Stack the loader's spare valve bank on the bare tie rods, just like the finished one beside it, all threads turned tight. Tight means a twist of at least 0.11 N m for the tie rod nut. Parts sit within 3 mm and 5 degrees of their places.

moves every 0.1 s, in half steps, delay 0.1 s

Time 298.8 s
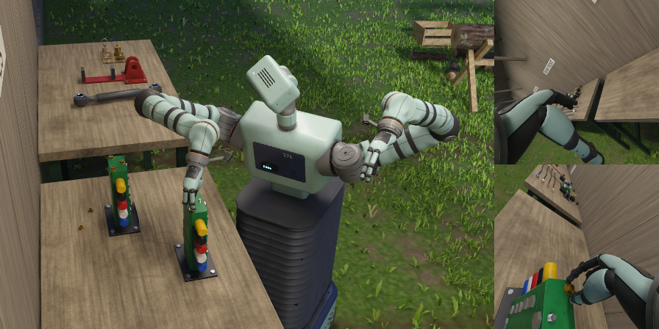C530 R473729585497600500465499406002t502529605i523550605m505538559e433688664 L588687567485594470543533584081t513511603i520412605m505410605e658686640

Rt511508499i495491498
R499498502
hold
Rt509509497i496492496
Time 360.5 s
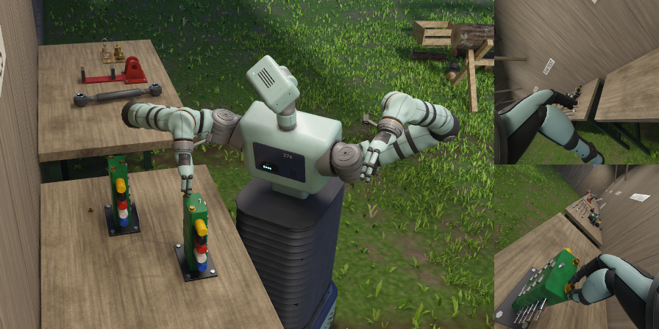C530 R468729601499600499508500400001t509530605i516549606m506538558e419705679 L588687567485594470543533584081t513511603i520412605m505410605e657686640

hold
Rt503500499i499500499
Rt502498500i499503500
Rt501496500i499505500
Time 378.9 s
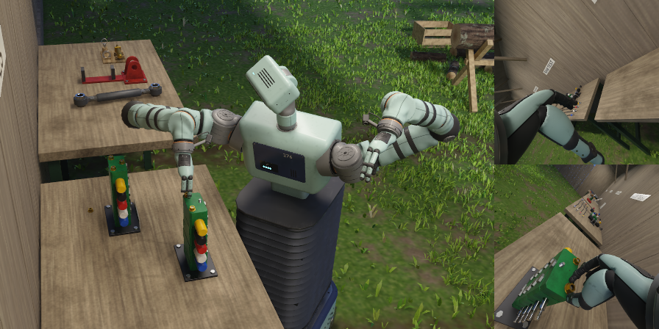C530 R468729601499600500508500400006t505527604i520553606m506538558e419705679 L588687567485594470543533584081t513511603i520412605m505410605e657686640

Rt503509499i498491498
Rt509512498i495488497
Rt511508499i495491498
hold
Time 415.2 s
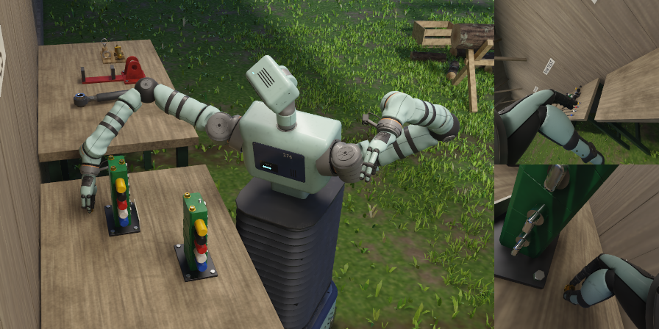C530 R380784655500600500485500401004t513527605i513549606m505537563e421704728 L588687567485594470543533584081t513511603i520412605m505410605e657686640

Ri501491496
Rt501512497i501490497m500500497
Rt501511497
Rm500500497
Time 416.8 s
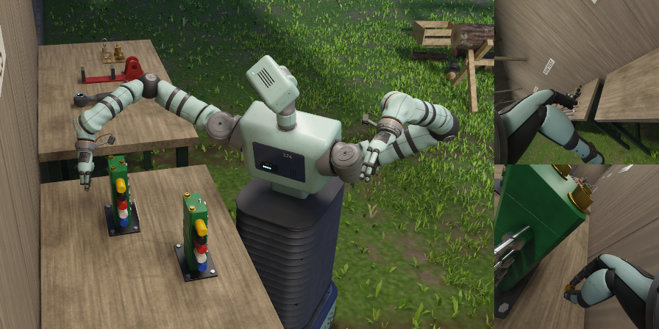C530 R383754645496600498502498400002t513528604i513549606m505537553e423701728 L588687567485594470543533584081t513511603i520412605m505410605e657686640

R534430428488490497500
R539440421486490496500
R547448418486492496500e481518450
R554454419491492496500e484510443
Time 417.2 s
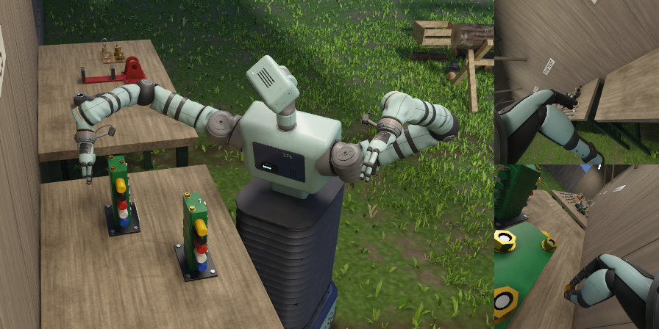C530 R390739628500599489509489401002t513528604i513549606m505537553e418705721 L588687567485594470543533584081t513511603i520412605m505410605e657686640

R564458424493492497500
R572464431495494496500
R583468441501494494500
R592472451503496493500t502510497m500501499
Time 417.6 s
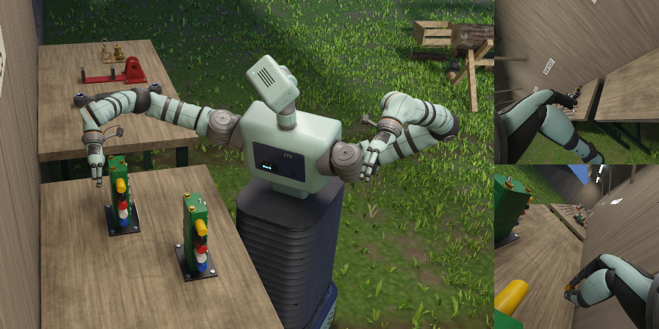C530 R403730611503599484514484402002t513528604i513549606m505537553e416707709 L588687567485594470543533584081t513511603i520412605m505410605e658686640

R597476460505496493500
R600478468507496494500
R604480474506498496500
R606484477508498497500
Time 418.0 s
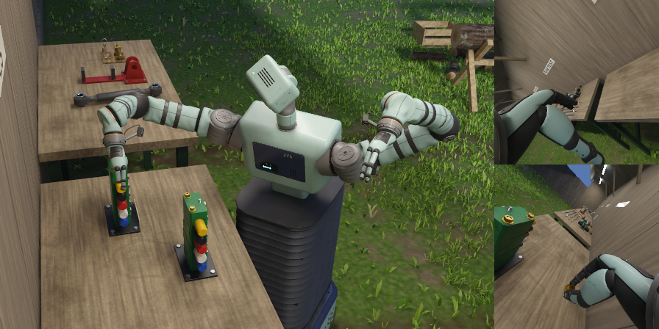C530 R424725601508599489517488402003t513528604i513549605m505538552e415706698 L588687567485594470543533584081t513511603i520412605m505410605e658686640

R607486482508498497500e509482454
R607486486507500499500
R605488490506502501500
R600492492505502502500
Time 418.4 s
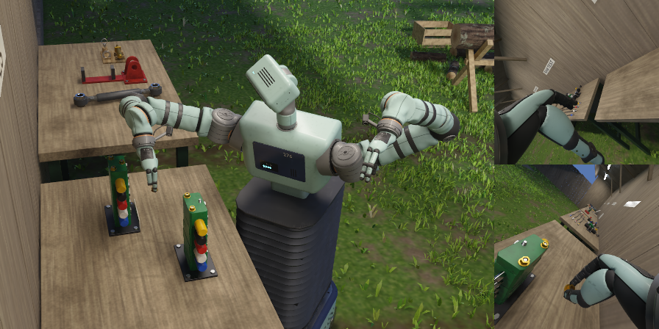C530 R448722597510599495517494402003t513528604i513549605m505538552e417702689 L588687567485594470543533584081t513511603i520412605m505410605e658686641

R589496496505504504500
R578498497504506506500
R565502500503506508500
R554506502501508507500
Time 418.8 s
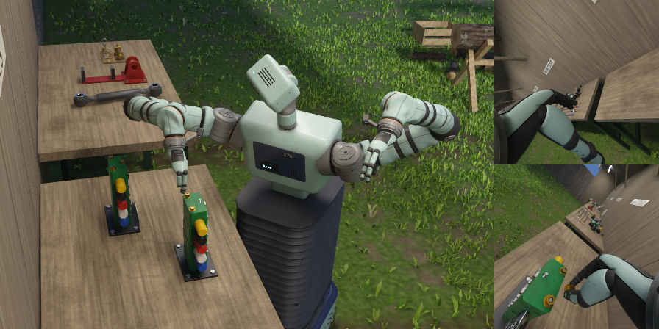C530 R467722595506600499514498401003t513528604i513549605m506538552e421698678 L588687567485594470543533584081t513511603i520412605m505410605e658686640

R540506503499508506500
R530506502500506504500
R516502503
hold
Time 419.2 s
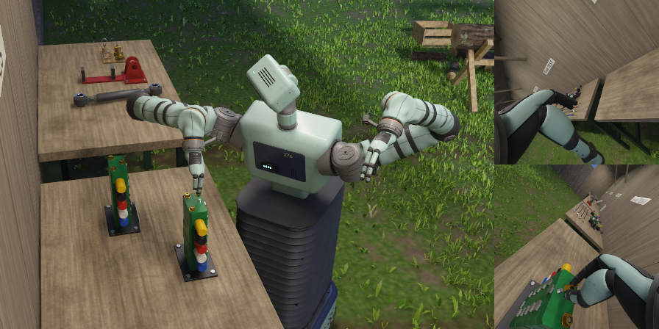C530 R477724595500600500508500400003t513528604i513549605m506538552e425695672 L588687567485594470543533584081t513511603i520412605m505410605e658686640

R499498502500500500500
hold
hold
R498500504499500502500
R499506502
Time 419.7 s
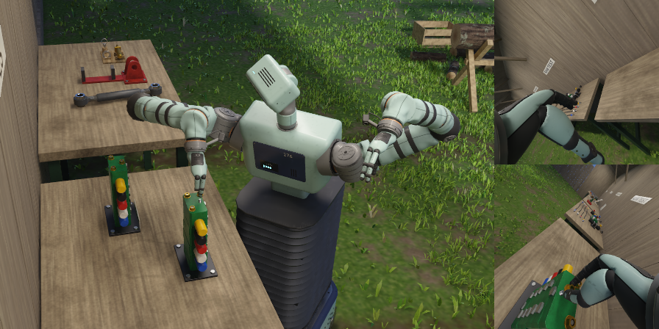C530 R477724595500600500508500400003t513528604i513549605m506538552e425694672 L588687567485594470543533584081t513511603i520412605m505410605e658686640

R501510503499500502500
R501510503
R499508502
R499508502
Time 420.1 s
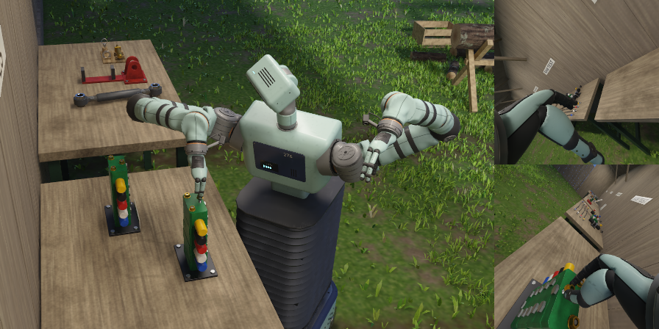C530 R477727595499600499508500400003t513528604i513549605m506538552e425695672 L588687567485594470543533584081t513511603i520412605m505410605e658686640

R499506502
R499502502
hold
hold
hold
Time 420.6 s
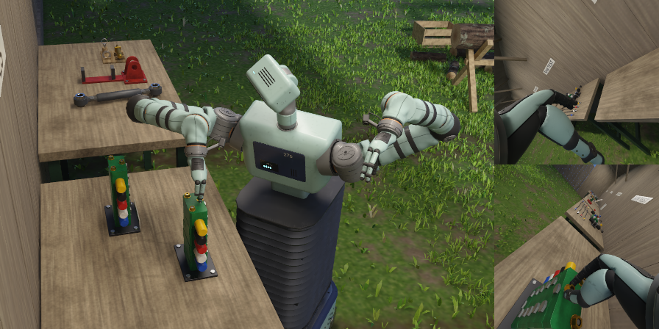C530 R477728595499600499508499400003t514528604i513548605m506538552e424696671 L588687567485594470543533584081t513511603i520412605m505410605e658686640

hold
R498500504
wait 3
Rt500500499i500500499m500500501
Rt500495500i500505500m500500502
Rt497496500i502504500m500500503
Rt493498500i506502500
Rt490502500i509498500m500500502
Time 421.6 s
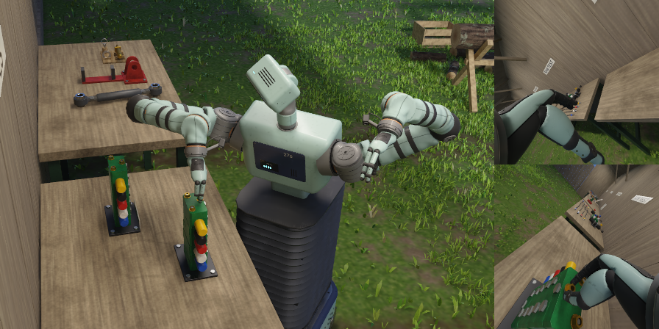C530 R477729595499600499508500400008t513525604i514552605m506538554e424696672 L588687567485594470543533584081t513511603i520412605m505410605e658686640

Rt491504500i509496500
Rt496506500i504494500m500500501
Rt503509499i498491498m500500501
Rt509512499i495488497
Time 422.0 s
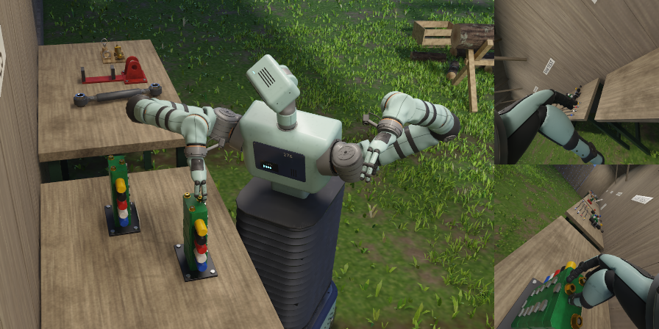C530 R477729595499600499508500400004t503527604i524549605m505538556e424696672 L588687567485594470543533584081t513511603i520412605m505410605e658686640

Rt511508499i495490497
Rt510507499m500500501
Rt510508498
Ri496491496
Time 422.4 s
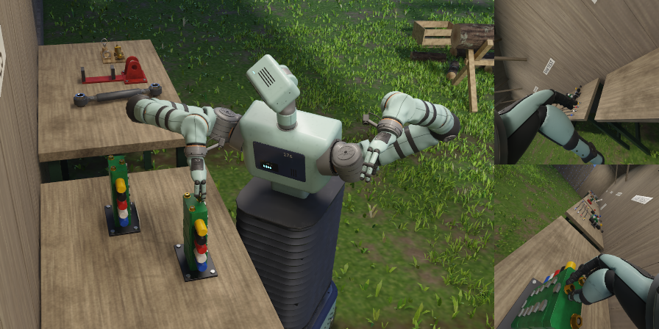C530 R477728595499600499508499400000t507530605i521545606m505538557e424696672 L588687567485594470543533584081t513511603i520412605m505410605e658686640

Rt509510497
Rt509511496
Ri497490495
Ri498489495
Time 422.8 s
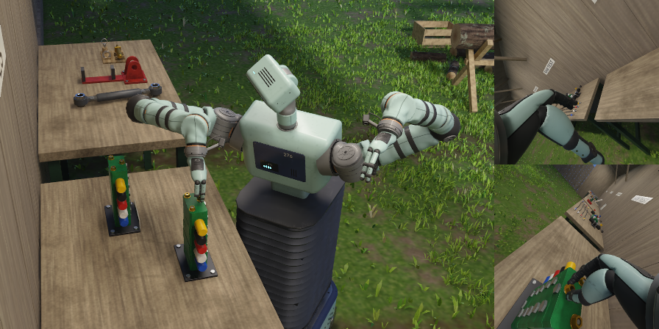C530 R477728595499600499508499400001t509529605i518547606m505538558e424696672 L588687567485594470543533584081t513511603i520412605m505410605e658686640

Rt508513495
Rt503500500i498500500
Rt503498500i499503500
Rt502496500i498505500
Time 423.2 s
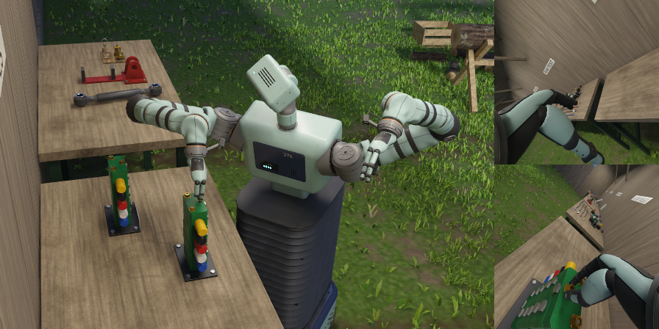C530 R477728595499600499508499400003t513528605i514549606m505538558e424696672 L588687567485594470543533584081t513511603i520412605m505410605e658686640

Rt500496500i500504500
Rt495498500i504502500
Rt491501500i509498500
Rt489504500i510495500
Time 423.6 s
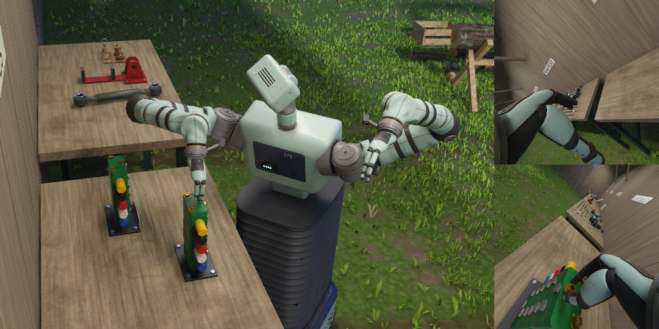C530 R477729595499600500508500400009t513524605i514553606m506538558e424696672 L588687567485594470543533584081t513511603i520412605m505410605e658686640

Rt493506499i507494499
Rt500508499i501492499
Rt507511498i496489497
Rt510512498i494488496
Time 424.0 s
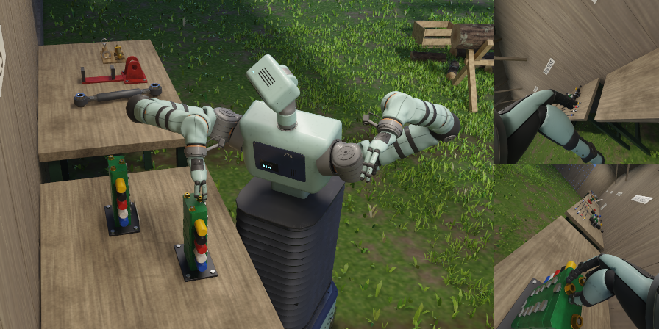C530 R477729595499600499508500400001t503529604i524547605m506538558e424696672 L588687567485594470543533584081t513511603i520412605m505410605e658686640

R499498502t510508499i495492497
hold
Rt510508498
Rt510509497i497491496
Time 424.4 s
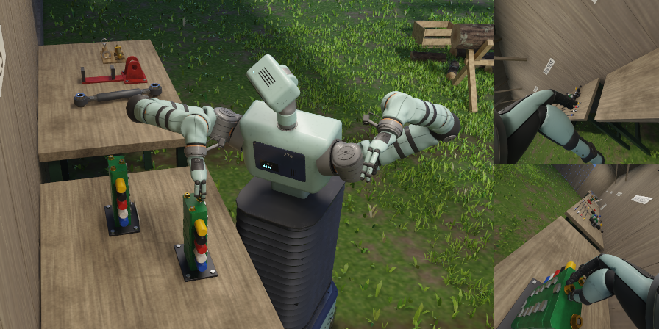C530 R477728595499600499508499400000t506530605i520545605m506538558e424696672 L588687567485594470543533584081t513511603i520412605m505410605e658686640

Rt510511496i497491496
Ri497490496
Ri497490495
Rt507513495
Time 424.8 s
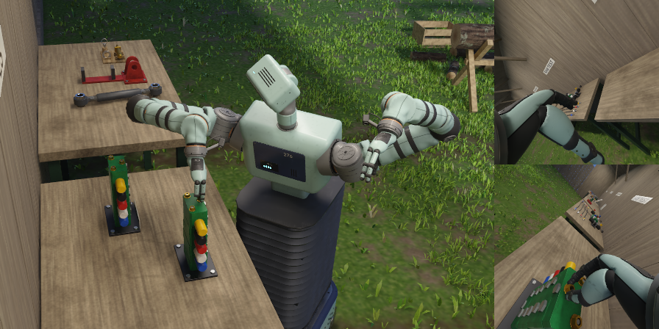C530 R477728595499600499508499400002t510528605i518547606m506538558e424696672 L588687567485594470543533584081t513511603i520412605m505410605e658686640

hold
Rt502499499i498502500
Rt502496500i499504500
Rt501496500i499505500
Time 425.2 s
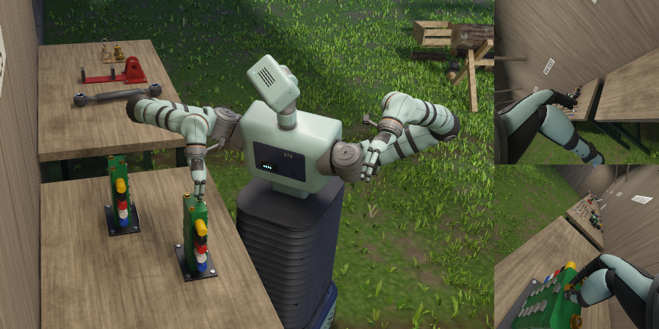C530 R477729595499600499508499400003t514528605i514549605m506538558e424696672 L588687567485594470543533584081t513511603i520412605m505410605e658686640

Rt497497500i502503500
Rt492500500i507500500
Rt489503500i510497500
Rt490505500i509495500
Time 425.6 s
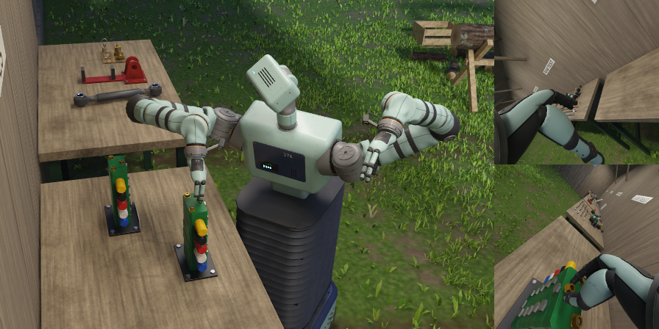C530 R477729595499600500508500400009t511524604i516553605m506538558e424696672 L588687567485594470543533584081t513511603i520412605m505410605e658686640

Rt497507500i503494500
Rt504510499i497490498
Rt509512498i494487496
Rt511508499i495491497
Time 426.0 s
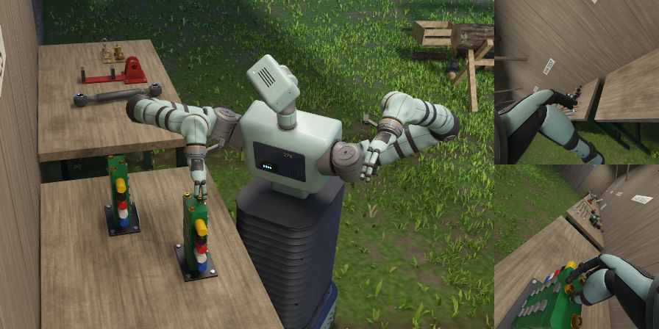C530 R477729595499600499508500400000t504530605i523546605m506538558e424696672 L588687567485594470543533584081t513511603i520412605m505410605e658686640

hold
Rt510507498
Rt510509497i497491496
hold
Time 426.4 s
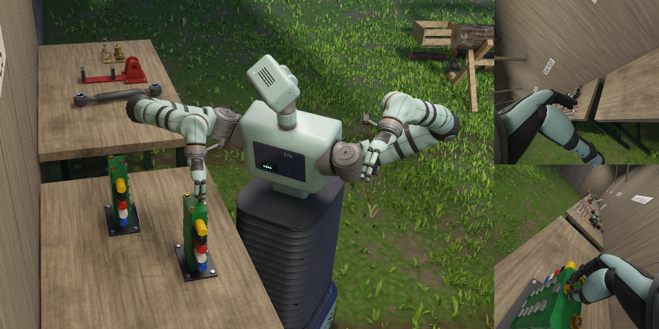C530 R477729595499600499508499400000t507530605i520546606m506538558e424696672 L588687567485594470543533584081t513511603i520412605m505410605e658686640

Rt509511496i496490495
hold
hold
hold
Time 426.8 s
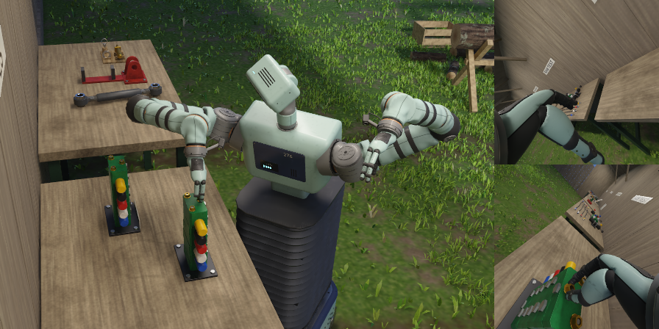C530 R477729595499600499508499400002t511528605i515548606m506538558e424696672 L588687567485594470543533584081t513511603i520412605m505410605e658686640

Rt503500499i499500500
Rt503497499i499503500
Rt502496500i499505500
Rt499497500i501503500
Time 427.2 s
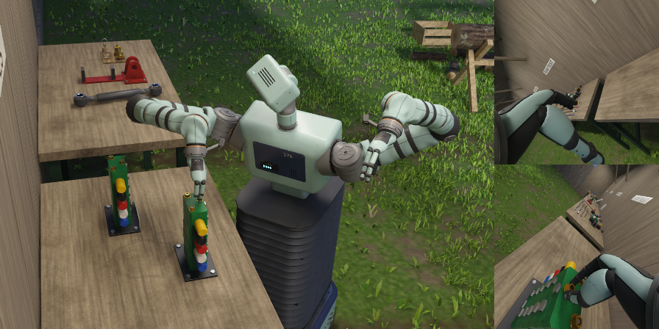C530 R477729595499600499508500400005t513526605i514550606m506538558e424696672 L588687567485594470543533584081t513511603i520412605m505410605e658686640

Rt494499500i505501500
Rt490502500i509498500
Rt489504500i509496500
Rt494506500i506495500
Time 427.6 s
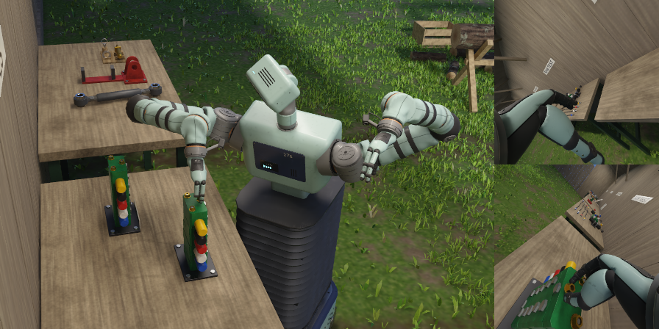C530 R477729595499600500508500400008t509524605i518552606m506538558e424696672 L588687567485594470543533584081t513511603i520412605m505410605e658686640

Rt502509499i500492498
Rt508512498i495488496
Rt509512498i494488496
Rt510507499i496492498
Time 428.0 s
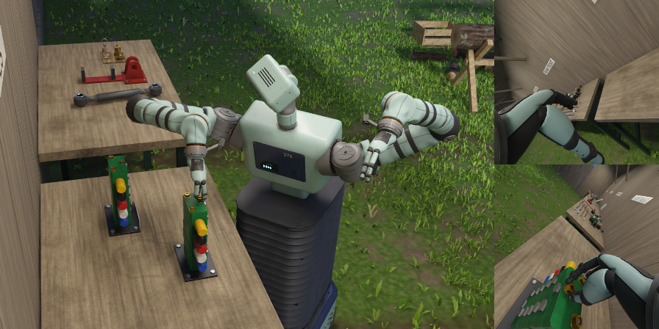C530 R477729595499600499508500400000t505531604i522545605m506538558e424696672 L588687567485594470543533584081t513511603i520412605m505410605e658686640

Ri496492497
Rt510508497
Ri496491496
Rt509511496
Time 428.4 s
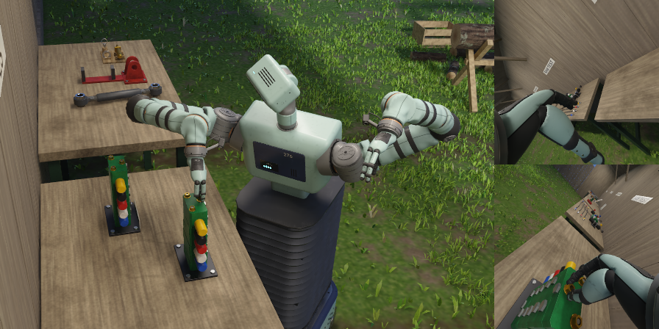C530 R477729595499600499508499400000t507529605i519546606m506538558e424696672 L588687567485594470543533584081t513511603i520412605m505410605e658686640

hold
Rt508512496i498489495
hold
Rt507513495
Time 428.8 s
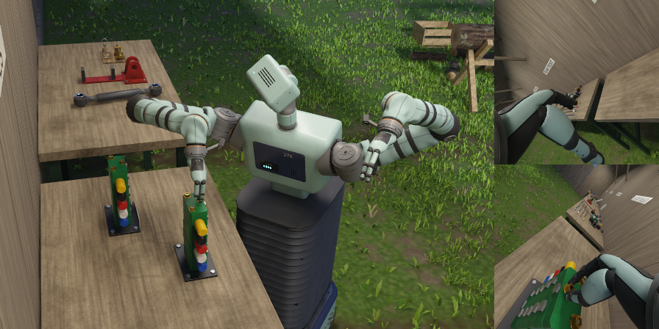C530 R477729595499600499508499400002t511528605i516548606m506538558e424696672 L588687567485594470543533584081t513511603i520412605m505410605e658686640

Rt502498500i499502500
Rt501496500i499505500
Rt500496500i500504500
Rt496497500i504503500
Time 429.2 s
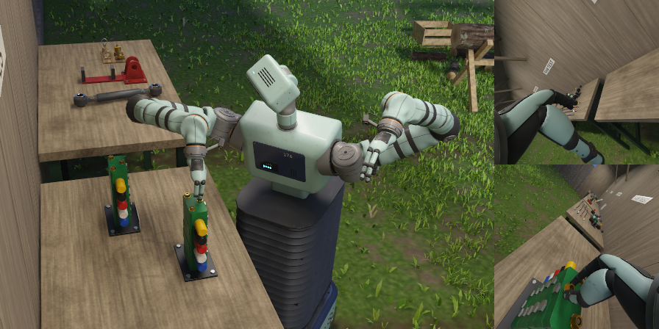C530 R477729595499600499508500400005t514526605i513550606m506538558e424696672 L588687567485594470543533584081t513511603i520412605m505410605e658686640

Rt491500500i508500500
Rt489504500i510496500
Rt492506500i508495500
Rt499508499i502493499
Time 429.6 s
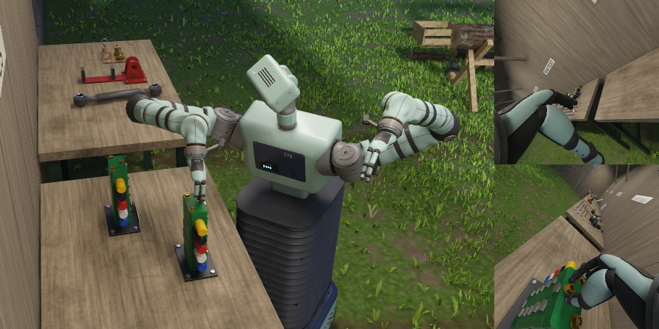C530 R477729595499600500508500400008t507525605i520552606m506538558e424696672 L588687567485594470543533584081t513511603i520412605m505410605e658686640

Rt505510498i496490497
Rt509512498i494487496
Rt510508499i495491497
hold
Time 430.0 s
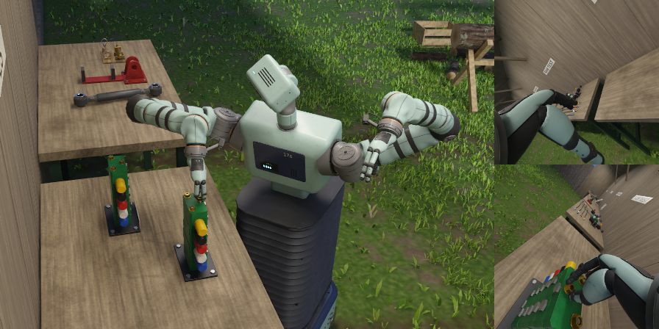C530 R477729595499600499508500400000t505531604i521545605m506538558e424696672 L588687567485594470543533584081t513511603i520412605m505410605e658686640

Rt510508498
Rt510509497
Ri497491496
Rt509511496
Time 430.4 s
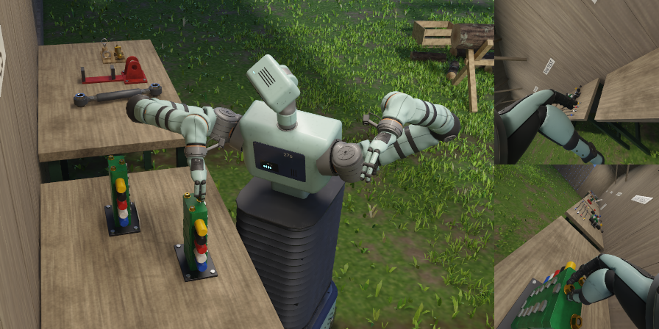C530 R477728595499600499508499400000t507529605i519546606m506538558e424696672 L588687567485594470543533584081t513511603i520412605m505410605e658686640

Ri497490495
Rt508513495
hold
Rt503499499i497501500
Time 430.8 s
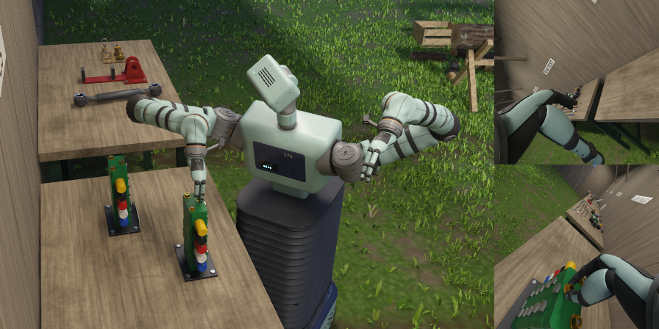C530 R477729595499600499508499400002t511528605i516548605m506538558e424696672 L588687567485594470543533584081t513511603i520412605m505410605e658686640

Rt503496500i498504500
Rt502496500i498505500
Rt499497500i502503500
Rt493499500i506501500
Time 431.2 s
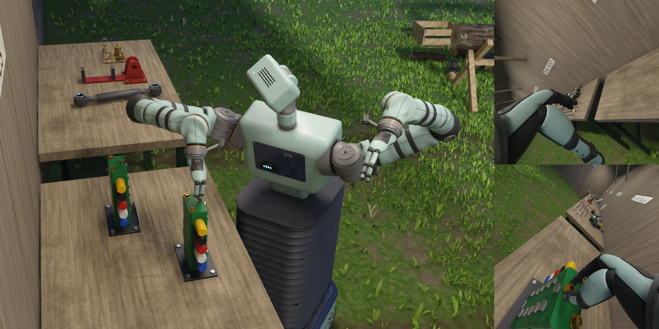C530 R477729595499600499508500400007t514525605i513551605m506538558e424696672 L588687567485594470543533584081t513511603i520412605m505410605e658686640

Rt489503500i509497500
Rt489505500i509495500
Rt495507500i504494500
Rt503509499i498491498
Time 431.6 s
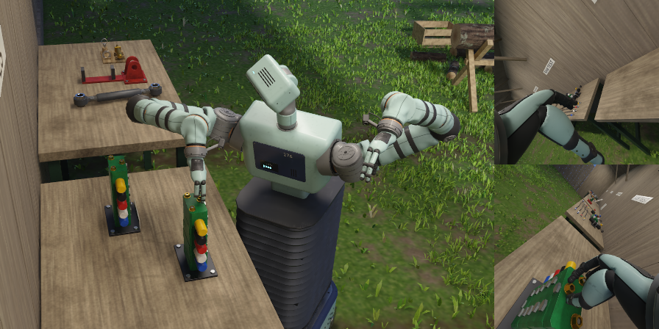C530 R477729595499600500508500400006t505526605i522550606m506538558e424696672 L588687567485594470543533584081t513511603i520412605m505410605e658686640

Rt509512498i495488496
Rt511508499i495490497
Rt510507499i496492497
Rt510507498
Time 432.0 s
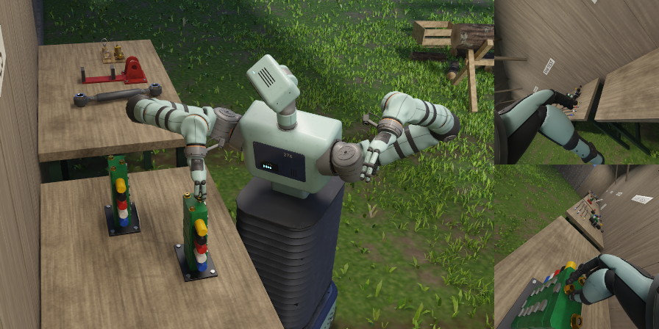C530 R477729595499600499508500400000t505531605i521545605m506538558e424696672 L588687567485594470543533584081t513511603i520412605m505410605e658686640

Rt509509497
Rt509510497i496490496
Rt509511496i496490495
hold
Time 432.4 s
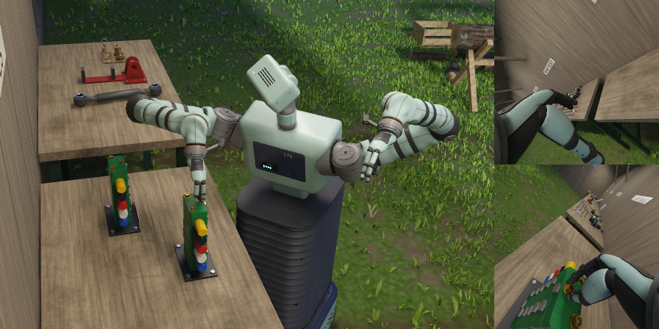C530 R477729595499600499508499400000t508529605i519547606m506538558e424696672 L588687567485594470543533584081t513511603i520412605m505410605e658686640

hold
Rt507513496i500488496
Rt503500500i499500500
Rt502498500i498503500
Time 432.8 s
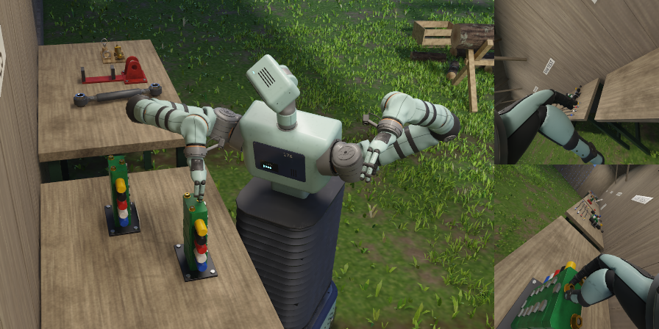C530 R477729595499600499508500400003t512528605i515548606m506538558e424696672 L588687567485594470543533584081t513511603i520412605m505410605e658686640

Rt502495499i499504499
Rt500496499i500503499
Rt495498500i505502500
Rt491501500i509499500
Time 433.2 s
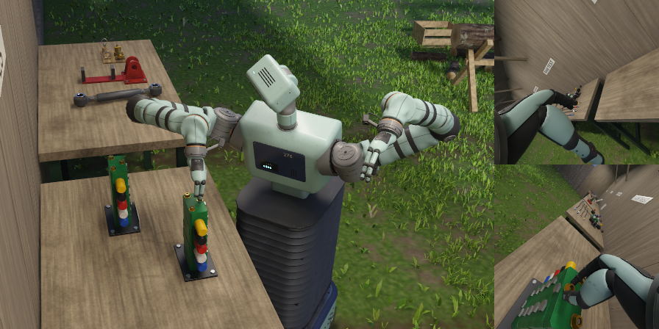C530 R477729595499600499508500400008t514524604i513552605m506538558e424696672 L588687567485594470543533584081t513511603i520412605m505410605e658686640

Rt489505500i510496500
Rt493506500i507494500
Rt500508499i501492499
Rt506511498i495489497
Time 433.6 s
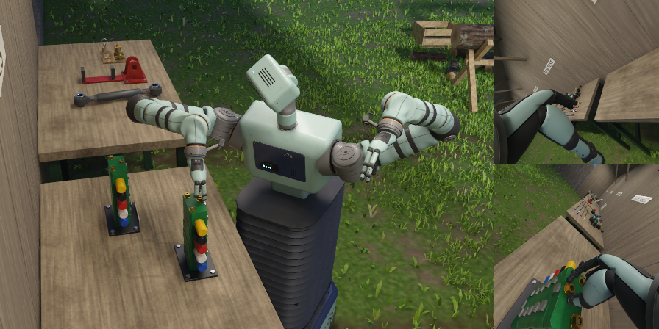C530 R477729595499600499508500400004t504527605i524549605m506538558e424696672 L588687567485594470543533584081t513511603i520412605m505410605e658686640

Rt509512498i493488496
Rt510508499i495492497
R499498502
Rt510508498i498492497
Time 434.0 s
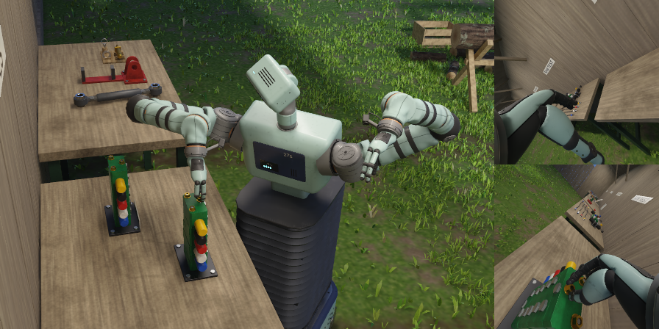C530 R477729595499600499508500400000t506531605i520546605m506538558e424696672 L588687567485594470543533584081t513511603i520412605m505410605e658686641

Rt509509497i497491496
Rt509510496
Rt509511496
Rt508512496i498489496
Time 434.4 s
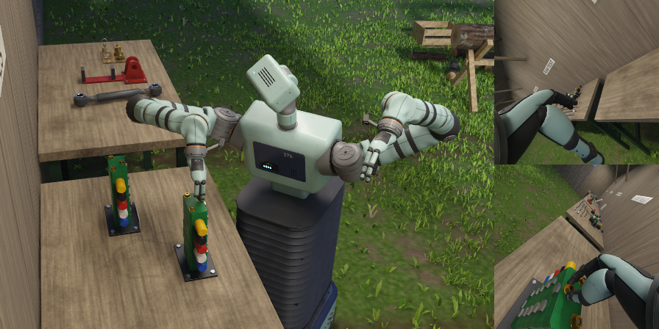C530 R477729595499600499508500400001t509529605i518547606m506538558e424696672 L588687567485594470543533584081t513511603i520412605m505410605e658686640

hold
hold
Rt503499500i498502500
Rt502496499i497504499
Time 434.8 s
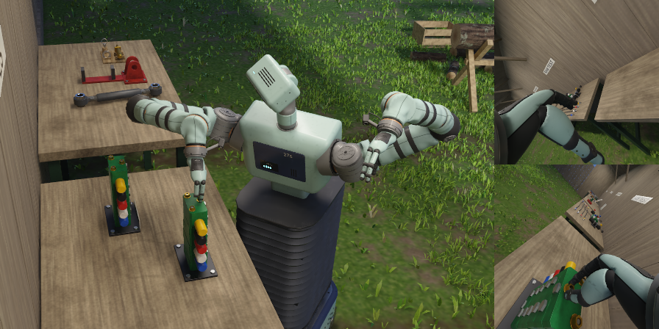C530 R477729595499600499508499400003t512528605i515548606m506538558e424696672 L588687567485594470543533584081t513511603i520412605m505410605e658686640

Rt502496499i498505499
Rt497497500i502503500
Rt492500500i507500500
Rt489503500i510497500
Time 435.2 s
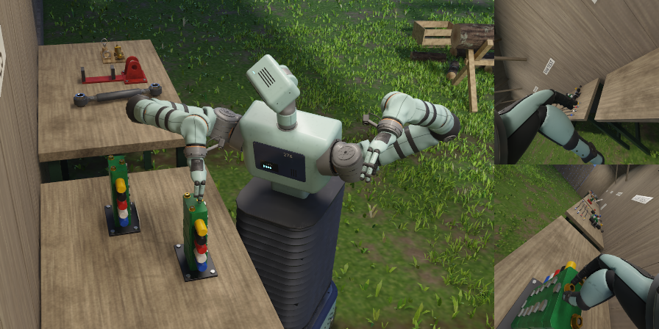C530 R477729595499600500508500400009t514524604i513552605m506538558e424696672 L588687567485594470543533584081t513511603i520412605m505410605e658686640

Rt491505500i509495500
Rt497507500i503494500
Rt504510499i497490498
Rt509512498i494487496
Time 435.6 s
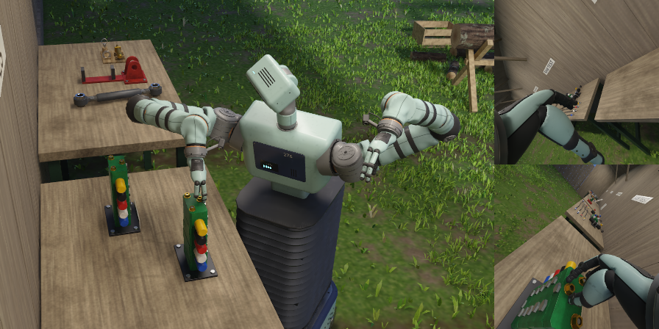C530 R477729595499600499508500400003t503528605i524548606m506538558e424696672 L588687567485594470543533584081t513511603i520412605m505410605e658686640

Rt511508499i495491497
hold
Rt510508498
Rt509509497i497491496
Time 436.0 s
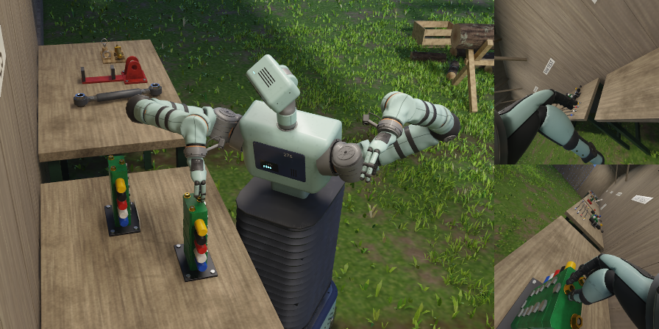C530 R477729595499600499508499400000t507530605i520546606m506538558e424696672 L588687567485594470543533584081t513511603i520412605m505410605e658686640

Rt509510496i497490495
Rt509511496i496490495
Ri497489495
R500498504t508512496
